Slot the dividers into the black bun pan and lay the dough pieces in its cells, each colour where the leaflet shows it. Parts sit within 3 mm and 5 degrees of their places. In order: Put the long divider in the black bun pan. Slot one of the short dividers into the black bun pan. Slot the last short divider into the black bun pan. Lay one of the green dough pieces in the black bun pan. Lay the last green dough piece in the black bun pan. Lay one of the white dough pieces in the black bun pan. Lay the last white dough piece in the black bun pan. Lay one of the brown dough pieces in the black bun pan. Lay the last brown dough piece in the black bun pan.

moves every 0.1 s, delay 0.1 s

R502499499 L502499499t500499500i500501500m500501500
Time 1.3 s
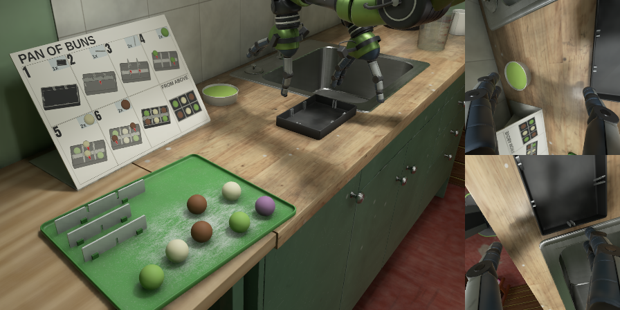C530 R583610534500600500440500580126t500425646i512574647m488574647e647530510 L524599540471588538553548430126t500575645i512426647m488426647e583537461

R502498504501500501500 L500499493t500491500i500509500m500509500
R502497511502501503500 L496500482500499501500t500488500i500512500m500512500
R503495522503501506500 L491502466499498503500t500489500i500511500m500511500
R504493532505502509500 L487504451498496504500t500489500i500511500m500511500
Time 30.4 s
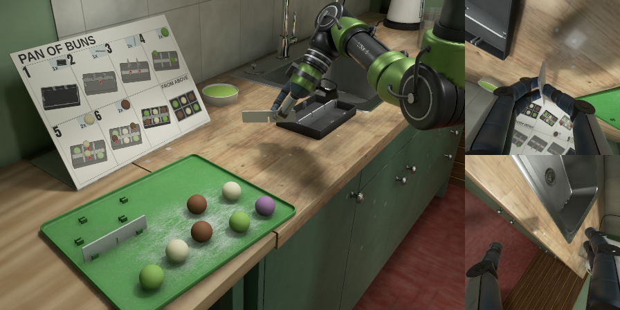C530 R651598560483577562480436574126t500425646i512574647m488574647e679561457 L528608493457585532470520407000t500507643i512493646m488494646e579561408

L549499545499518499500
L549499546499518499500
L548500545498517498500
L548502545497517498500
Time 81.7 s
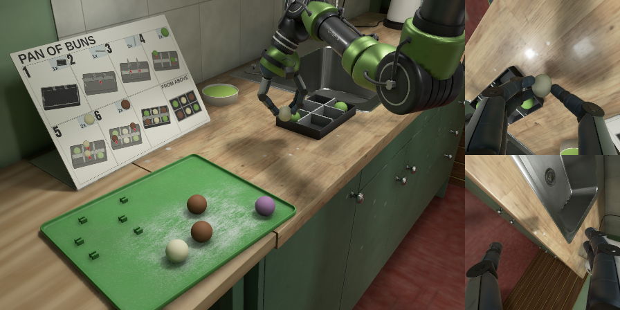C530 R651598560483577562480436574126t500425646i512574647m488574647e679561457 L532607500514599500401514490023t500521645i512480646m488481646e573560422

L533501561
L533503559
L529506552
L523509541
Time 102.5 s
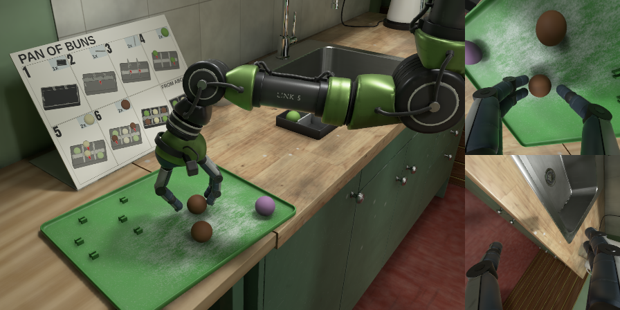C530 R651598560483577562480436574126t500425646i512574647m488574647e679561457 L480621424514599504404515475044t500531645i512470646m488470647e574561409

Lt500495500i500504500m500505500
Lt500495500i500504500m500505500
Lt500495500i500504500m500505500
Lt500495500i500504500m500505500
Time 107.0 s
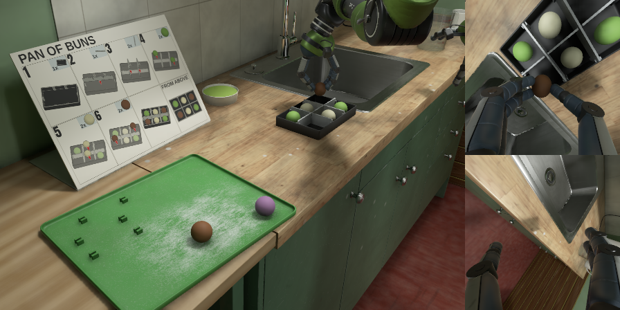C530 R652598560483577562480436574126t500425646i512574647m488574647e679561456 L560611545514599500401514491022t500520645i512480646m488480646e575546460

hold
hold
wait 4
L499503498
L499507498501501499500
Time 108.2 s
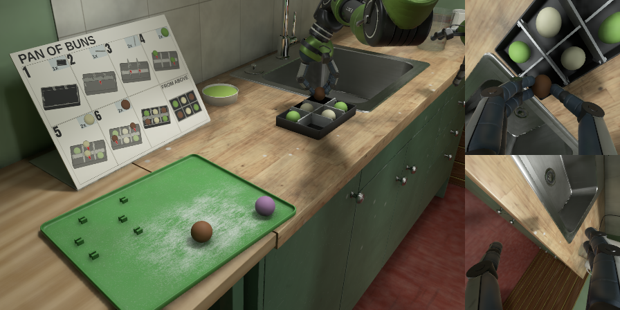C530 R652598560483577562480436574126t500425646i512574647m488574647e679561456 L559616545515599501401515492022t500520645i512480646m488480646e575546460

L500515499
L500513499
L500509499
L500506499
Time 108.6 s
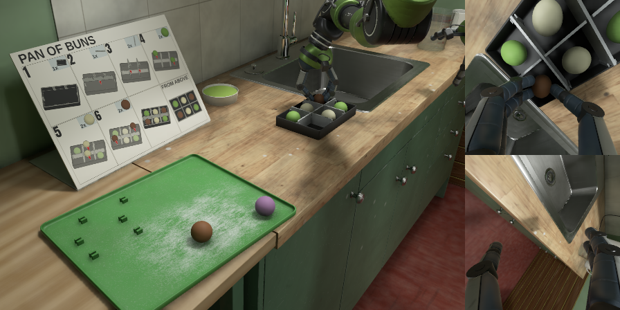C530 R652598560483577562480436574126t500425646i512574647m488574647e679561456 L560620545515599501401515492022t500520645i512480646m488480646e575545461

hold
hold
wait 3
L499500498
L499500497
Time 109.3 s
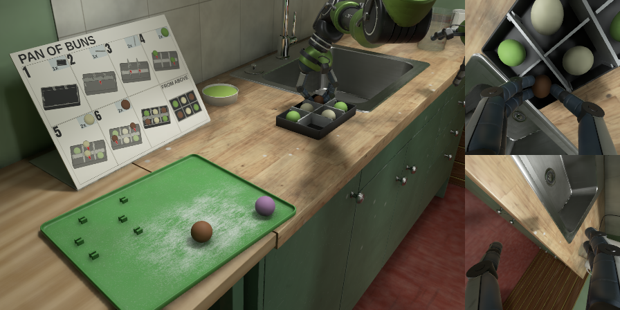C530 R652598560483577562480436574126t500425646i512574647m488574647e679561456 L560621545515599501401515492022t500520644i512480646m488480646e575545461

hold
hold
hold
Lt500496499i500504499m500505499
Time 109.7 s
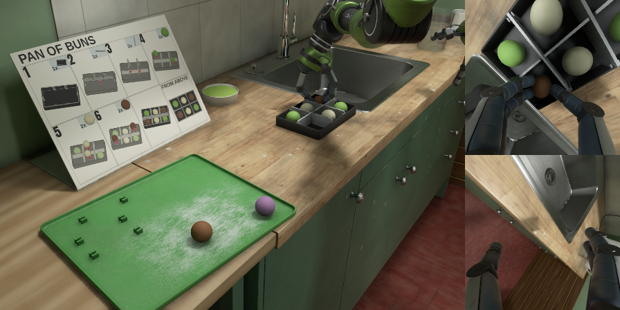C530 R652598560483577562480436574126t500425646i512574647m488574647e679561456 L559621545515599501401515492022t500519644i512480646m488480646e575545461

Lt500499500i500501500m500502500
Lt500501500i500499500m500499500
Lt500502500i500498500m500498500
Lt500503500i500497500m500498500
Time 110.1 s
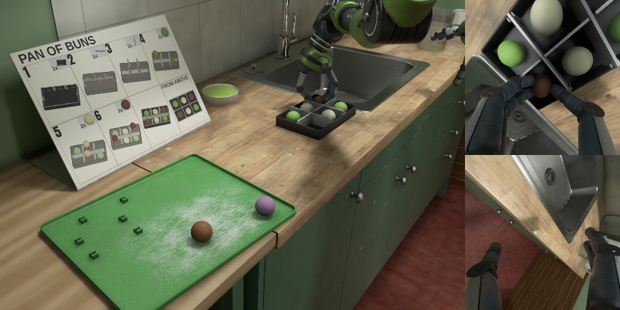C530 R652598560483577562480436574126t500425646i512574647m488574647e679561456 L559621545515599501401515492024t500520644i512479646m488479647e575545461

Li500498500
hold
Lt500503501
L499500498t500504501m500499500
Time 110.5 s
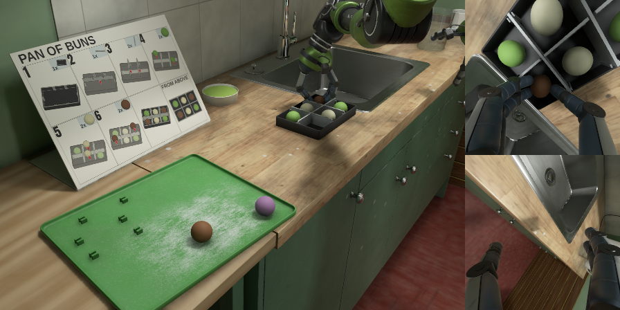C530 R652598560483577562480436574126t500425646i512574647m488574647e679561456 L560621545515599501401515492026t500520644i512477646m488477647e575545461

L499498498m500499499
L498495498t500504501
L498487498t500504501
L498479496t500504500i500501500
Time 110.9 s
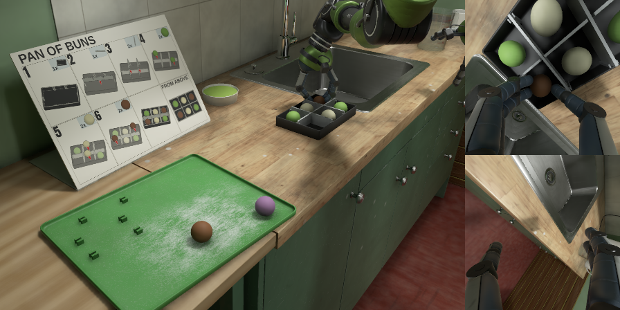C530 R652598560483577562480436574126t500425646i512574647m488574647e679561456 L559621545515599501401515492029t500522645i512477646m488477646e575545461

L493470487500499500500t500502500
L487465474500498500500i500499500
L479471459500497500500
L474480448500496500500m500499501
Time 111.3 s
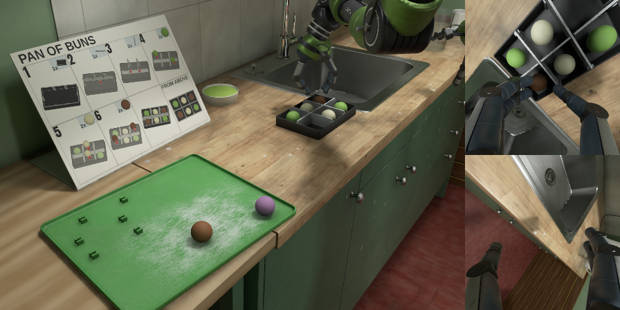C530 R652598560483577562480436574126t500425646i512574647m488574647e679561456 L556611540515599502402515491032t500525645i512477646m488476646e575548456

L470490441500496500500t500500501
L469495439499495500500
L469498439499495500500
L469499440499495500500
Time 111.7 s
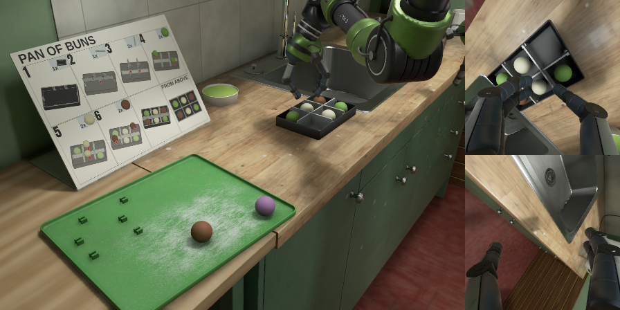C530 R651598560483577562480436574126t500425646i512574647m488574647e679561456 L546607521515599503402515486033t500525646i512476646m488475647e573556439

L469500439500495500500
L469500439500496500500
L469500439500496500500
L470499439499496500500
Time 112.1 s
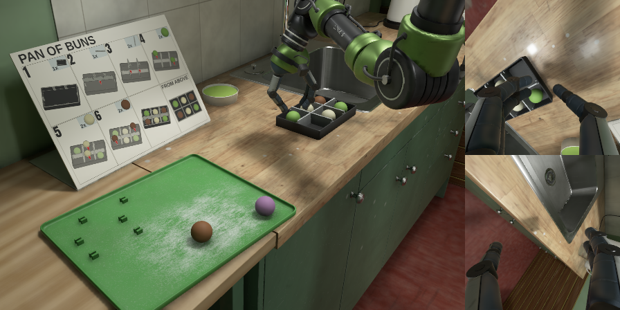C530 R651598560483577562480436574126t500425646i512574647m488574647e679561456 L535607501515599504403515480033t500525646i512476646m488475647e574560423

L470499439499495500500
L470500440499495501500
L469500440500495501500
L469500440500495501500
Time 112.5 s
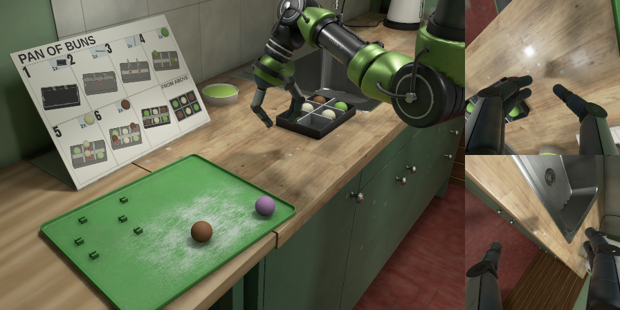C530 R651598560483577562480436574126t500425646i512574647m488574647e679561457 L525607480515599504404516475033t500525646i512476646m488475647e577561411

L470499439500495501500
L470499439499496500500
L470499439499496500500
L469500440499495501500
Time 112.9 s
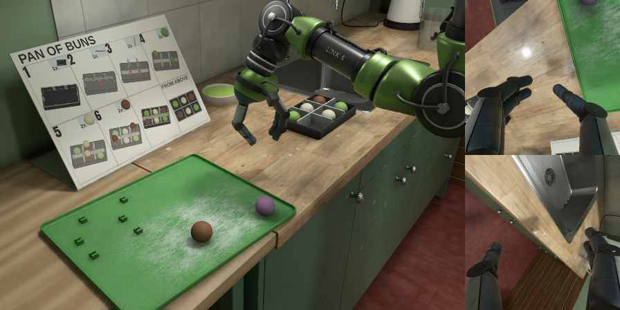C530 R651598560483577562480436574126t500425646i512574647m488574647e679561457 L514607460515599505406516470033t500525646i512476646m488475647e583561404

L469500440499495501500
L469500440499495501500
L469500440499496501500
L469500440499496501500
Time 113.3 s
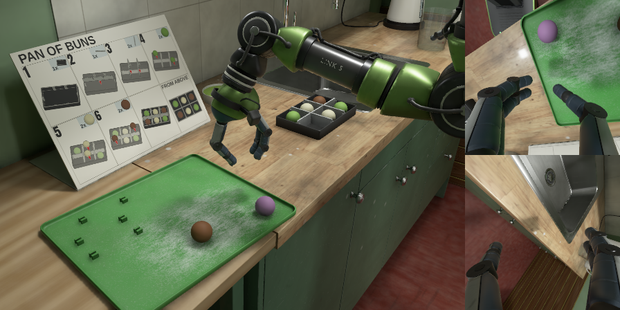C530 R651598560483577562480436574126t500425646i512574647m488574647e679561457 L503607440515599506408516465033t500525646i512476646m488475647e587561403

L469500439499495501500
L469501439500495501500
L470504440500495500500
L471506444499496500500
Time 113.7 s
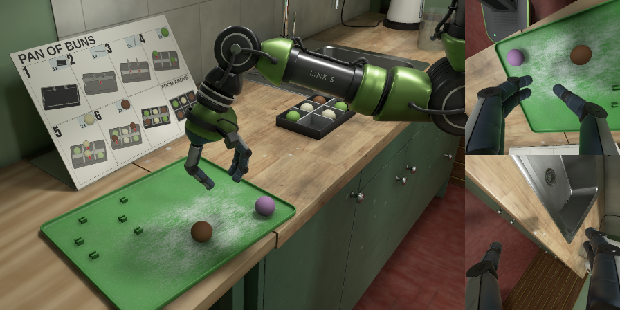C530 R651598560483577562480436574126t500425646i512574647m488574647e679561457 L493608420514599507410516460033t500525646i512476646m488475647e585561406

L477510455499497500500
L483512467499498501500
L491510481
hold
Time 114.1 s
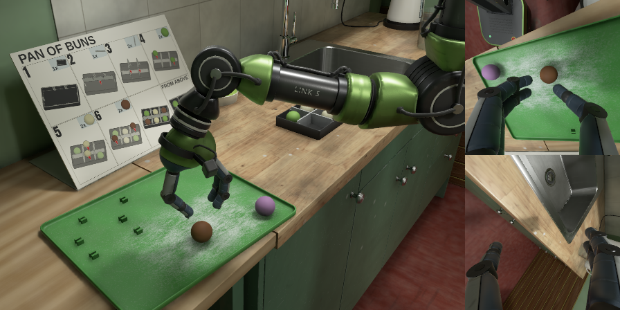C530 R651598560483577562480436574126t500425646i512574647m488574647e679561457 L484611405514599507411516456033t500525646i512476646m488475647e578561408

hold
hold
hold
hold
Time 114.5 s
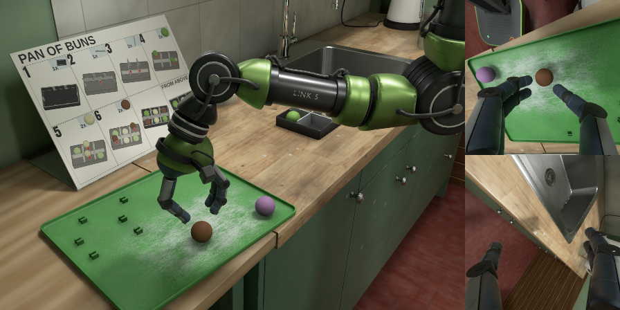C530 R651598560483577562480436574126t500425646i512574647m488574647e679561457 L484612404514599507411515456033t500525646i512476646m488475647e578561408

hold
L501500500
L501499501
hold
L501499500
hold
